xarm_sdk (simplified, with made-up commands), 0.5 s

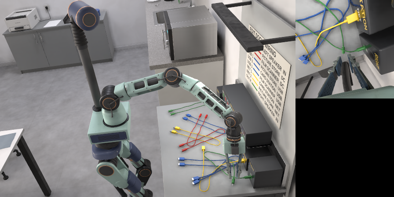R 606 -341 67, -4 -32 -95, 99 -14 0, 26. Base. Camera 313 -1231 1160, -6 83 -55, 99 -2 -13
arm.set_servo_cartesian([606.0, -340.6, 67.1, 179.9, 18.6, 81.8])
arm.set_gripper_position(158)
base.move(0.0, 0.0, 0.0)

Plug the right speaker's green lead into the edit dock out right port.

arm.set_servo_cartesian([602.5, -347.5, 27.3, 180.2, 15.6, 82.2])
